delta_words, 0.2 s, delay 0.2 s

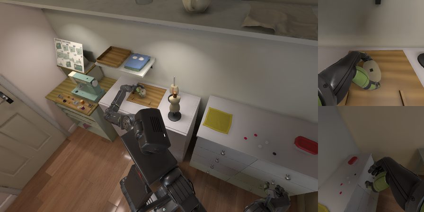R 471 808 116, 33 58 74, 91 1 -41, 27, tips 15 26 124, 21 68 126, 4 68 125, -12 68 121, -28 71 110. L -241 1079 1000, 55 84 -6, -8 -1 -100, 74, tips 15 -3 125, 24 -92 125, 6 -93 125, -10 -42 56, -22 -41 51. Base. Camera 1147, -6 80 60, 100 7 0

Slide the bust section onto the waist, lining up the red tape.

R right 0 open 1t500500500i500501500m500500500r500500500l500500500 L right 12 down 3 near 5 cw 17 close 15t501479500i499510500m500510499r500500501l501501501 B500500500
